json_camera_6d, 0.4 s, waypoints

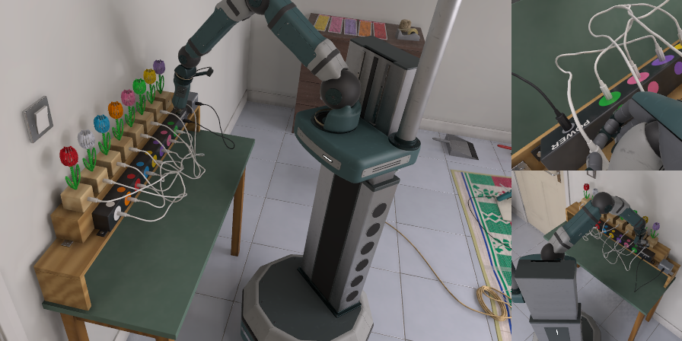R -288 -251 1656, -26 9 96, -23 96 -15, 0, tips 17 35 105, 19 55 108, 7 45 63. Base. Camera 1040, 7 -80 -59
{"arm": {"position": [-0.288, -0.251, 1.656], "rotation": [0.938, 0.259, 0.229, -0.228, 0.961, -0.155], "gripper": 0.000, "thumb": [0.017, 0.035, 0.105], "index": [0.019, 0.055, 0.108], "middle": [0.007, 0.045, 0.063]}, "base": [0.000, 0.000, 0.000]}

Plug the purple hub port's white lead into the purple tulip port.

{"arm": {"position": [-0.288, -0.251, 1.656], "rotation": [0.937, 0.261, 0.230, -0.230, 0.961, -0.154], "gripper": 0.000, "thumb": [0.019, 0.045, 0.100], "index": [0.021, 0.043, 0.101], "middle": [0.007, 0.045, 0.063]}, "base": [0.000, 0.000, 0.000]}
